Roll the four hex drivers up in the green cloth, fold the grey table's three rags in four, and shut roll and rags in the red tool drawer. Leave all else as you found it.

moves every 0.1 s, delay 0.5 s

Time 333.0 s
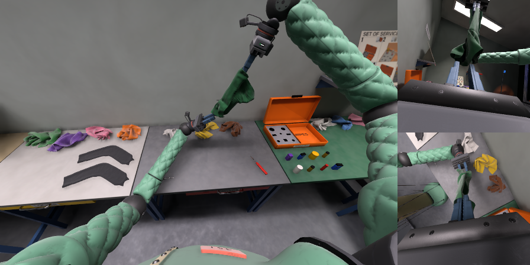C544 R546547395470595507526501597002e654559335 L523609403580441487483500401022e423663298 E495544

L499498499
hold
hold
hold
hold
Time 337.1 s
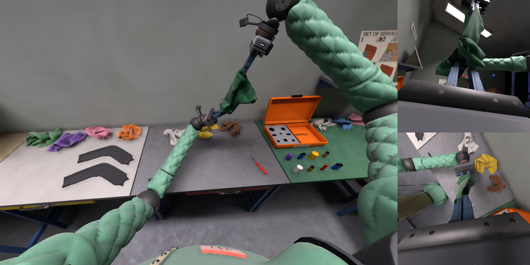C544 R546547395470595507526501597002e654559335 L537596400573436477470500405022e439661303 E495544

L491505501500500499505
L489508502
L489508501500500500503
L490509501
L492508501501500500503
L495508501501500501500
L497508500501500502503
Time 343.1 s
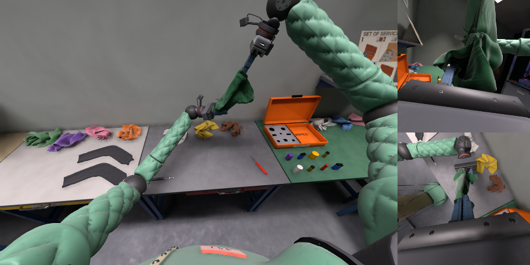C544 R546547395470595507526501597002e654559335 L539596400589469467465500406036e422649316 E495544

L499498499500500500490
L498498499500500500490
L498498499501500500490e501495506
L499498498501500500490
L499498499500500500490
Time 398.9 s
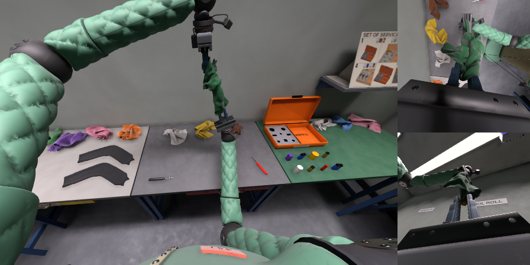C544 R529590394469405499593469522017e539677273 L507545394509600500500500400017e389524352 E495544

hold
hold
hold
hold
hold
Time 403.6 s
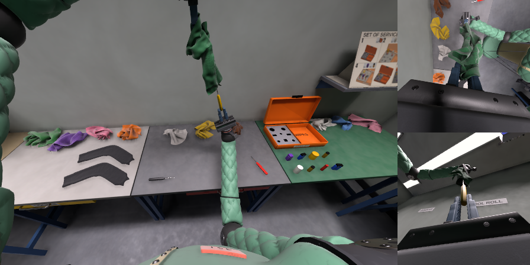C544 R529590394469405499593469522015e539677273 L497512392509600500500500400017e384498342 E495544

L500497499e503503503
Le502504503
hold
hold
hold
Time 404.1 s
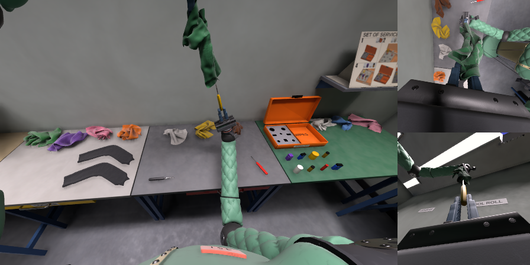C544 R529590394469405499593469522015e539677273 L495506391509600500500500400017e383491339 E495544

hold
hold
hold
hold
hold
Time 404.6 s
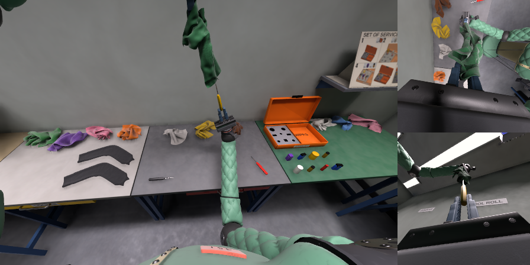C544 R529590394469405499593469522015e539677273 L495506391509600500500500400017e383490338 E495544

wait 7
R504499498499500499500
R507500497497499498500
R513502495494497496500e513503495
R518504493492496494500e511503492
R523505492490495492500e512504489
R525505492488494491500e517505488
R526507492487494491500e531506486
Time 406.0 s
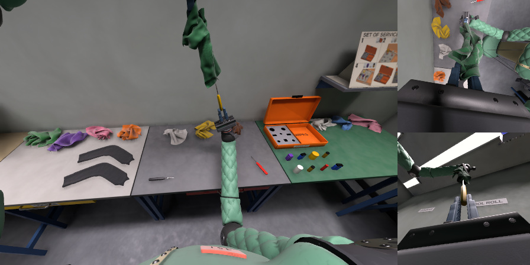C544 R530590394467406500592468523015e541677272 L495506391509600500500500400017e383490338 E495544

R524507492488494491500
R524508491488494491500
R522507491487494491500
R521508491487493490500
R519508491487494490500
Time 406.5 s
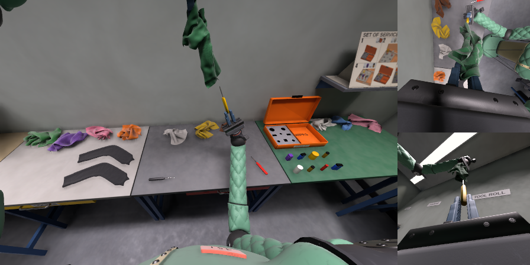C544 R539593391455411512585462536015e550680264 L495506391509600500500500400017e383490338 E495544

R519508492486496492500e553495483
R518508492486499493500e547494480
R517508492485501494500e543493478
R518509492484502495500e543491476
R518509492484503495500e545488475
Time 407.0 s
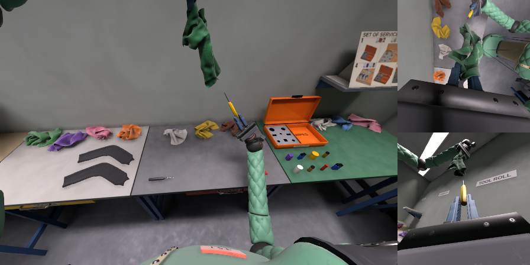C544 R551598387438426526572459556015e576681254 L495506391509600500500500400017e383491338 E495544

R517509492484503495500e547485476
R516509491484503495500
R516510491484502495500
R516510492484502495500
R515510492485502495500e559468483
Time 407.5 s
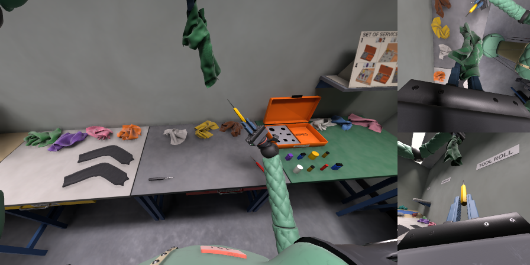C544 R560603384432441543569467564015e599677240 L495506391509600500500500400017e383491339 E495544

R514511492484503494500e568458485
R512512492484503495500e570451489
R511512493484503495500e567447494
R509513494484502495500e564443500
R507513495484502494500e564436507
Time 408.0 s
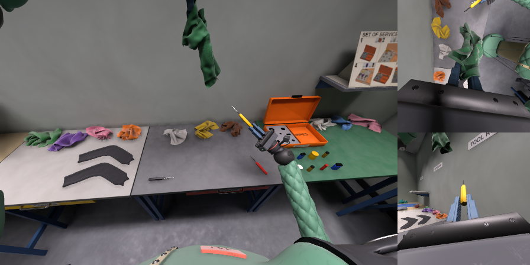C544 R568608380430462560570480569015e626665226 L495506392509600500500500400017e382491339 E495544

R505514495485502495500e561431513
R504513496487503494500e556430519
R503513497489503493500e548431525
R502512498490503493500e544427531
R502512498491503494500
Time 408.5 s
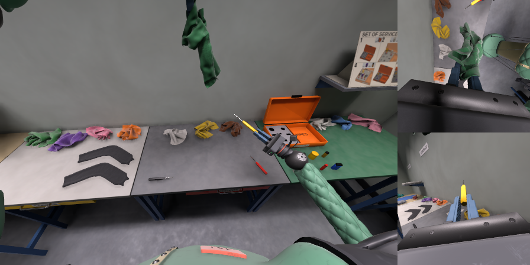C544 R574615378430487571572494569015e659637222 L495506392509600500500500400017e382491339 E495544

R501511497492503494500
R501512496492502494500e527422546
R500510496492502494500e519430545
R501510496493502495500e510444540
R503510497494503495500
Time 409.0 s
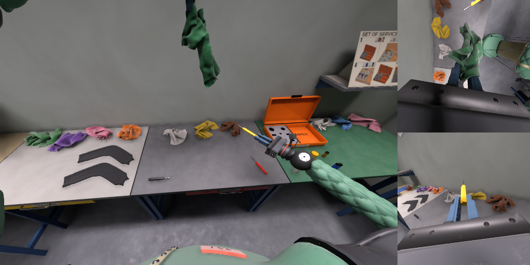C544 R576624377435511575575501566015e683600232 L494506392509600500500500400017e381491339 E495544

R504510497494502495500
R504509496494502495500
R503508496495502496500
R502507496496501497500
R502507496496501497500
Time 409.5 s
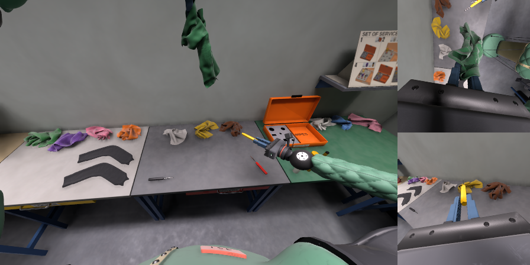C544 R577630376439525575578502563015e693565252 L494506392509600500500500400017e381491338 E495544

R502507497496501497500
R501506497496501497500e498503507
R501507497496501497500e498502508
R501505497497501497500e498501508
R500505497497501498500e499503506
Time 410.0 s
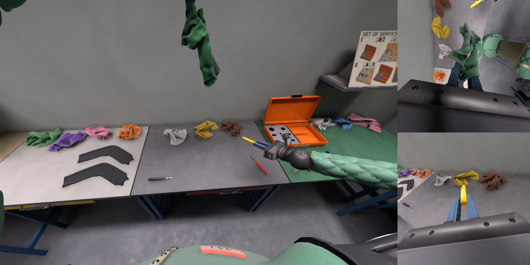C544 R578635375443536574580502560015e693559258 L494506391509600500500500400017e381491338 E495544

Re499502506
R500501498499500499500
hold
hold
hold
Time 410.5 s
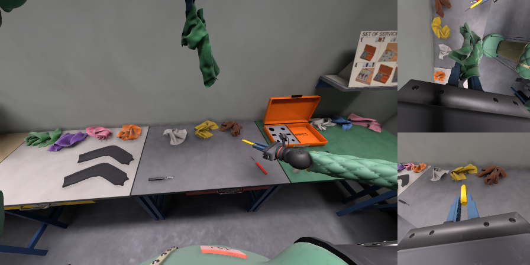C544 R578639375447543573581502558015e692558260 L494506392509600500500500400017e381491338 E495544

hold
hold
hold
R499498498
R497498498500498501500
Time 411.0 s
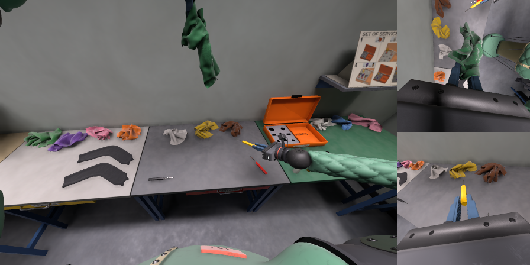C544 R578640375447545572581502558015e692558261 L494506392509600500500500400017e381491338 E495544

R494497497500496502500
R491497497500494503500
R489497496501493503500
R489497496501492504500
R489497495500492504500
R489498495499491503500
R489498494499491503500
R490498493499491503500
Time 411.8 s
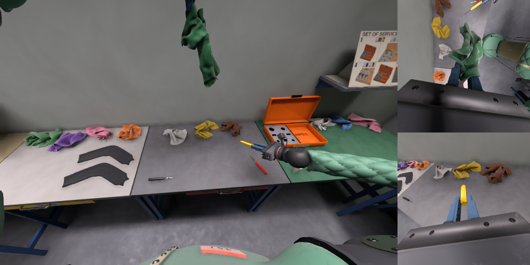C544 R575639374440543568577505564015e692559261 L494506392509600500500500400017e381491338 E495544

R491499491498492503500e498512502
R491498492498491502500
R491500491498491502500
R491499492498491502500
R494502493498492500500
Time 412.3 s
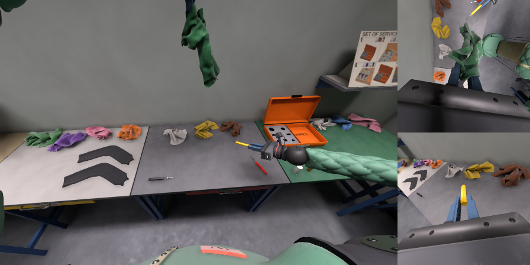C544 R570639373428540557566510575015e692562262 L494506392509600500500500400017e381491338 E495544

R498504496498493498500
R502509499499493495500
R504513501499494493500
R506515503499495492500
R507515504498496492500
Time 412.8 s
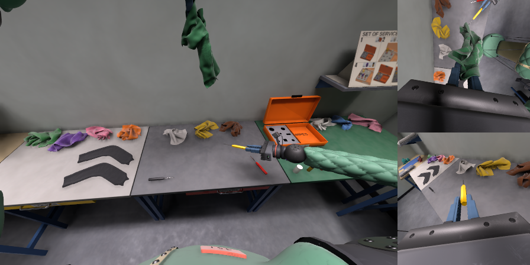C544 R565639369419539544553515583015e691565263 L494506391509600500500500400017e381491338 E495544

R509515505498497492500
R510515505498498491500
R510514505499499491500
R511513506499500491500
R512511506499501491500
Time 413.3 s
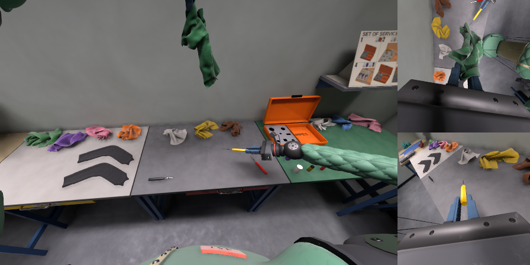C544 R568646371420549535546512588015e690567266 L494506391509600500500500400017e381491338 E495544

R513510507499502490500
R513509507499502490500
R513508507499502491500
R512508505499502492500
R511506505500502493500
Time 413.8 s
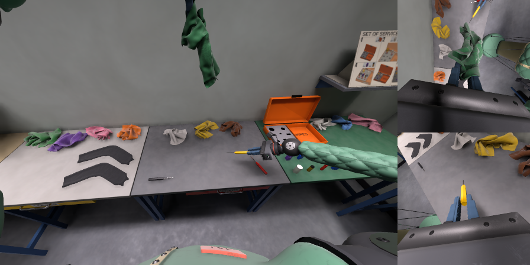C544 R574654374428562532546507588015e689568269 L494506391509600500500500400017e381491338 E495544

R508503504500502494500
R505500502
hold
R500499499500500499500
hold
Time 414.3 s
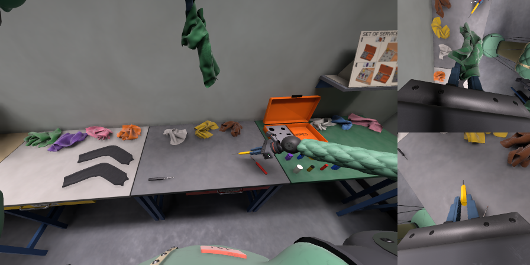C544 R581659378439572534550501587015e689569270 L494506391509600500500500400017e381491338 E495544

hold
hold
hold
R498498499
hold
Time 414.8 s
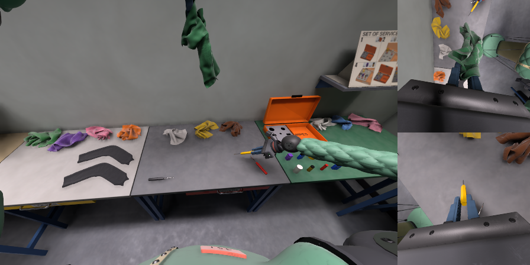C544 R582659379442574534551500586015e689569270 L494506391509600500500500400017e381491338 E495544

hold
R498498498
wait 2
R499498499
R498498498500500500506
R496498497
R492499495
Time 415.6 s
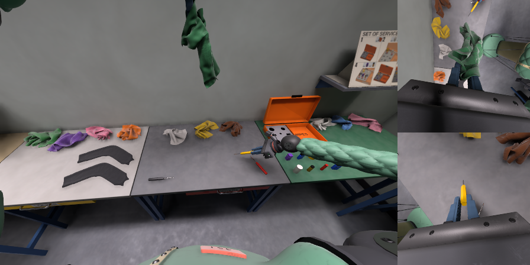C544 R582659378442574534551500586015e689569271 L494506391509600500500500400017e381491338 E495544

R487499493
R485501491
R485502491
R487504492
R490504495
R494506497
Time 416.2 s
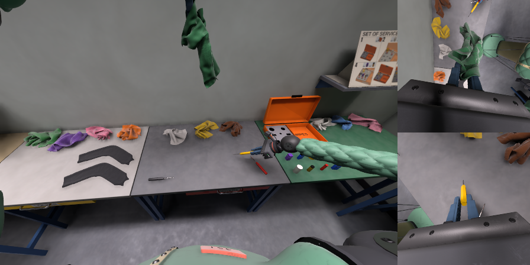C544 R580659377442574534551500586016e689570271 L494506391509600500500500400017e381491338 E495544

R497509498
R501511497
R505511496
R507510494
R507510493500500500506
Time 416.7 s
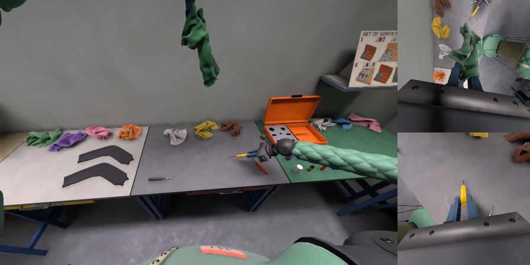C544 R574662374442574534551500586016e688573272 L494506391509600500500500400017e381491338 E495544

R506511494
R506511495
R505512495
R505512495
R504512496
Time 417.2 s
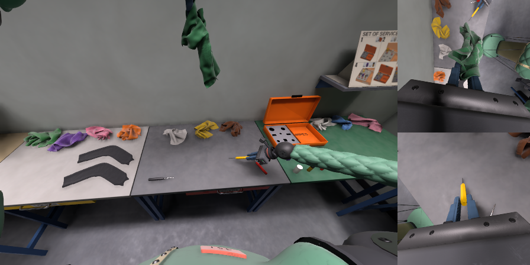C544 R576668373442574534551500586016e688574271 L494506391509600500500500400017e381491338 E495544

R504512497
R503512497
R503513496
R502513496
R502513497
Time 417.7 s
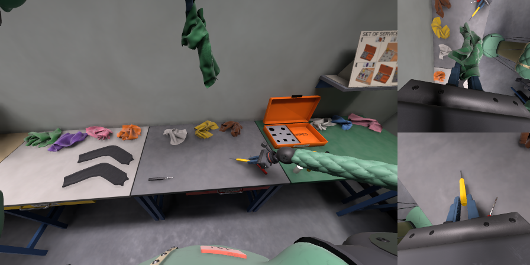C544 R579675371442574534551500586016e688575271 L494506391509600500500500400017e381491338 E495544

R501512498
R501511498
R500508498
R500506498
hold
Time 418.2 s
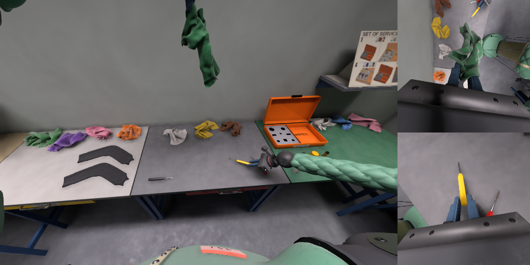C544 R581682370442574534551500586016e687577271 L494506391509600500500500400017e381491338 E495544

R499500499
hold
hold
R499498499500500499515
hold
